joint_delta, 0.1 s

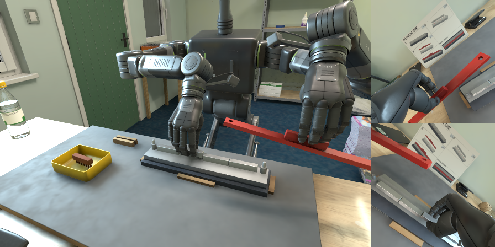R joints 100 9 -86 85 -126 82 -105, 585 63 873, 1 2 -100, 100 5 1, 10, tips 16 33 124, 22 58 126, 4 58 125, -12 57 122, -28 53 110. L joints 89 52 -51 94 62 -90 32, 598 314 973, 0 0 -100, -100 0 0, 8, tips 15 -35 124, 21 -57 125, 4 -57 126, -13 -53 122, -27 -53 109. Torso joints 176. Base. Camera 1040 257 1190, -82 -38 -43, -41 91 -4

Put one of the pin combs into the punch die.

R495501495503494495506490t500510497i499492498m500498499r500498499l500500500 L501500500500500499500492t501489497i499507498m500504498r500500500l499499500 B500500500
